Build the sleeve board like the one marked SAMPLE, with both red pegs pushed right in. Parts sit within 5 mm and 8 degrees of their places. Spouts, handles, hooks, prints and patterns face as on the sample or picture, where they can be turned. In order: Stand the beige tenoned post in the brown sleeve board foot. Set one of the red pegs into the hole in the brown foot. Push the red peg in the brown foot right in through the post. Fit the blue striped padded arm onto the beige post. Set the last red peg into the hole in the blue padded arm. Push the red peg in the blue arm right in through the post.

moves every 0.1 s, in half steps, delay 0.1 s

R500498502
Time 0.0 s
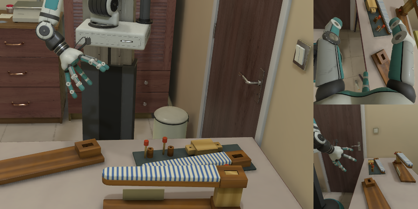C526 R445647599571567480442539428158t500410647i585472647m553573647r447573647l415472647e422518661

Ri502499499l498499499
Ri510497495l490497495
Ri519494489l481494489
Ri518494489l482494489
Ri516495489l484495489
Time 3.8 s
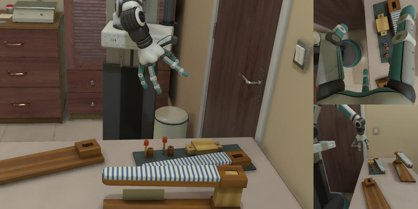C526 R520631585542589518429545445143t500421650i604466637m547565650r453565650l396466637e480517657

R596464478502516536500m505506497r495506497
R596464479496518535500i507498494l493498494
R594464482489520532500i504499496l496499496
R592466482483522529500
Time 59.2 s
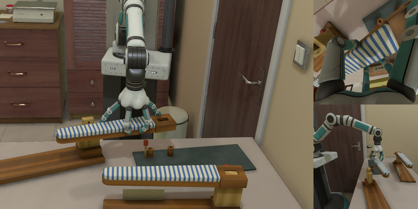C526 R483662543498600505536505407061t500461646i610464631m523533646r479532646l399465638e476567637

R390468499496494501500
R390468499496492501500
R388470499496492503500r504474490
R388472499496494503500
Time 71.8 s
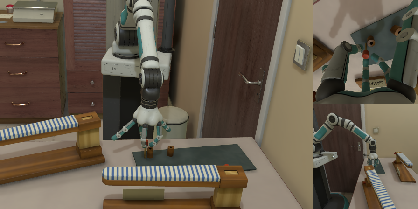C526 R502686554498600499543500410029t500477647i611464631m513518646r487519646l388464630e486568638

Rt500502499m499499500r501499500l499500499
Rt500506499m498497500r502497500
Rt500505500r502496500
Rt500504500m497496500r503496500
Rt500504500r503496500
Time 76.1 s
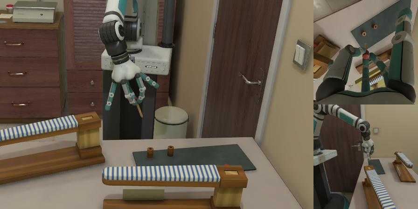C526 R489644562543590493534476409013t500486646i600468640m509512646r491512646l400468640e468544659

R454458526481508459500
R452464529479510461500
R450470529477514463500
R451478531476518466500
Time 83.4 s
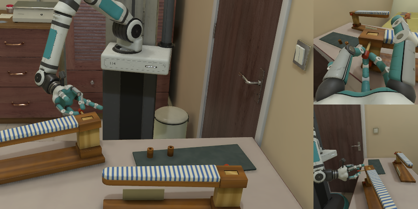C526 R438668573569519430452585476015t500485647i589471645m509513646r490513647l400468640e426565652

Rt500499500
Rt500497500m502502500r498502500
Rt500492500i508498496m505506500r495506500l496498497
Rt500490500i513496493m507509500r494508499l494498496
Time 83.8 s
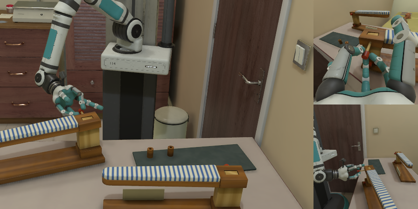C526 R438668573569519430452585476019t500483647i589471645m510514646r489515647l400468640e426565652

Rt500489500i513496492m507510501r494509500l495498496
Rt500489500i513496491m507510501r494509500l496498496
Rt500489500i511497492m507510500r493509500
Rt500489500i508497494m507510500r493509500l490497491
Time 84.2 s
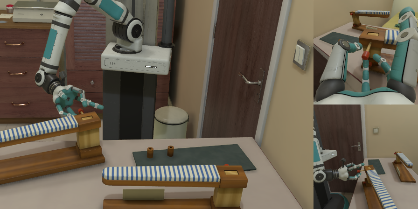C526 R439668573569519430452585476043t500470647i603466637m518524647r483523647l397466638e426565652

Rt500489500i505498495m507510500r493510500
Rt500489500m507509500r493510500
R499494506t500489500i502500498m507509500r493510500l493498494
R493482517498502502500t500489500m507509500r493509500l496499496
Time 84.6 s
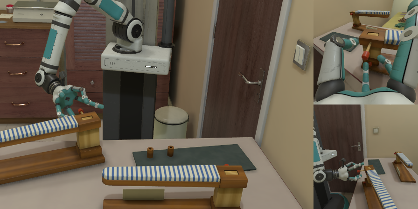C526 R438668573569519430452585476074t500455647i611464630m527537647r474536647l391465632e426565652

R490472524497500507500t500489500m507510500r493509500l496499496
R492468522494490515500t500489500m507510500r493509500l497499497
R494468511492480526500t500500499m500501500r500501500l498499498
R496470503491474532500t500500499m500501500r500501500l498499498
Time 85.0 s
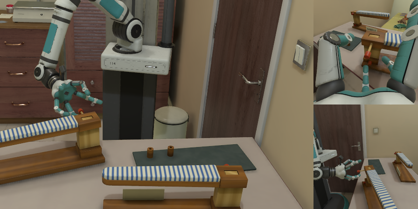C526 R437662577570523433447580471101t500441647i613464629m535548647r466547647l389464631e428559657

R500474498491472532500t500497500m502502500r498503500l497499497
R501474496491470532500t500492501m505506500r495506500
R503476493490470534500t500490501m506508500r494508500l498499498
R505476491490470534500t500489500m507509500r493509500
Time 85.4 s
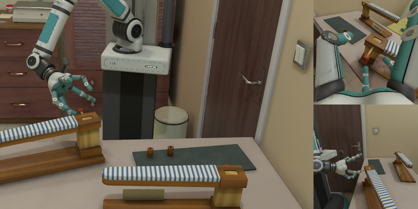C526 R436657576576537446437562454109t500437647i613464629m537551647r463550647l388464630e433555659

R505476491491470532500t500489500m507509500r493509500
R504478489491470532500t500488500m507509500r493510500
R504478489491470532500t500490500m507509500r493509500
R506478489489470532500t500490500m506509500r494509500
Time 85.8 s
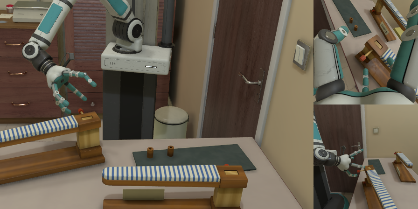C526 R437653574575553461437542435138t500423647i613464629m546562647r455562647l387463629e438552659

R506480489489470532500t500491500m506509500r494509500
R506480489491470532500r496506499
R506480487493470532500t500496500m501502500
R507482485491468532500
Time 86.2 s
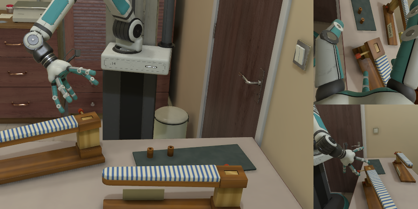C526 R438649572568568473446522419158t500412647i613464629m553573647r448572647l387463629e443549659

R509482484491468532500
R509484484493468532500
R509488482493468532500
R509492480493468532500
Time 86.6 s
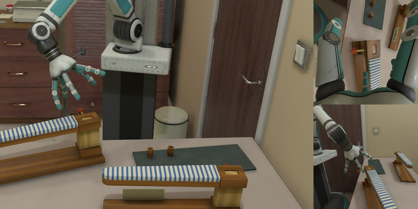C526 R440646568555582484464506407158t500411647i613464629m552572647r448572646l387463629e449548658

R511496482495468531500
R511502482495466529500
R509504480497466529500
R509508482499466531500
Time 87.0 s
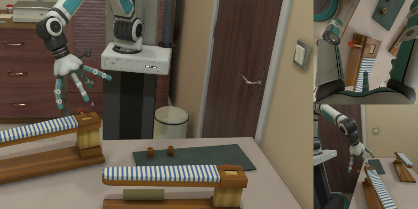C526 R441647564540591492485497401158t500411647i613464629m552572647r448572646l387463629e452548656

R509512484499466531500
R509514484499466529500
R509514484498466527500
R509516482500468524500
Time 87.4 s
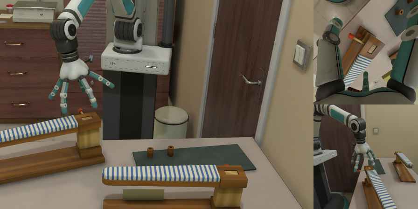C526 R443650560517598500516497401158t500411647i613464629m552572647r448572646l387463629e458550651

R507520485501474520500
R506526489502484512500
R503526493503492506500
R500516498
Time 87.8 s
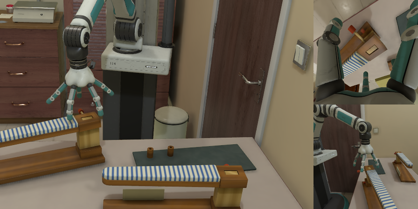C526 R444655556505600503532501405158t500411647i613464629m552572647r448572646l387463629e461554646

hold
hold
hold
R498508502498500498500
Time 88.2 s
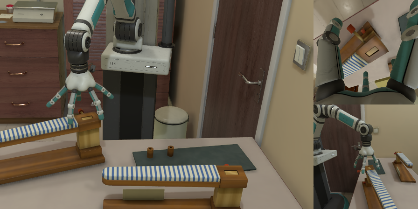C526 R444657556504600503533502405158t500411647i613464629m552572647r448572646l387463629e461554646

R497518505495500497500
R497526505493502497500
R496528503
R498528502498500498500
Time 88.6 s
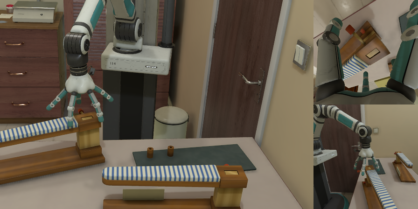C526 R444661556506600500532498405158t500411647i613464629m552572647r448572646l387463629e460554646

R498522502
R498518502
R499514504t500501500m500499500r501498501
Rm501500500
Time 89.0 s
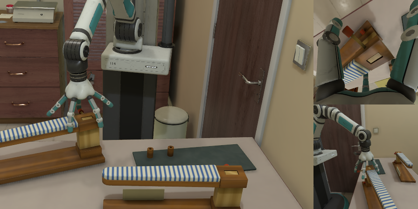C526 R444666556506600500532498405158t500411647i613464629m552572647r448572646l387463629e459555644

R500500502t500506502i498500502m497496502r504495502l501501501
R500496502502500502500t500515504i496501504m492489504r509488504l503501503
R500496502t500517504i494502505m490487504r510486504l506502506
R500498502502500502500t500522503i494502505m488484504r512482504l507502506
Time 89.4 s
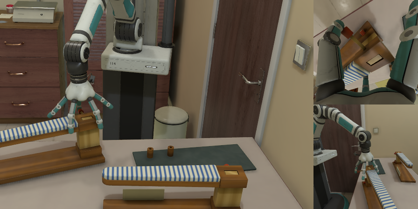C526 R444667556506600501532499405147t500418649i611464631m548565650r452567648l390464632e460556644

R503498504i494502505l507502506
R505498503502500500500t500516501i494502505m494491501r511483503l506502505
R505498503504500501500t500509501i494502504m496494501l506502504
R504498501t500509501i494502504m495494501r509485502
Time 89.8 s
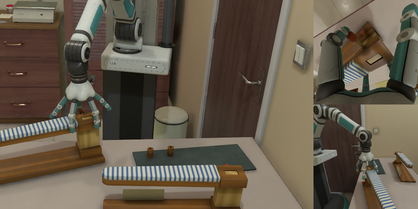C526 R444666556505600502533500406124t500432651i603467637m539555652r457561650l397467638e460556643

R502498502t500506501i493502504m496496501r507488502l503501502
R502498502t500508501i493502504m496496501r507488502
R502498502t500506500i493502504m498497500r506490501
R502498502t500507500i493502504m497496500r506489501
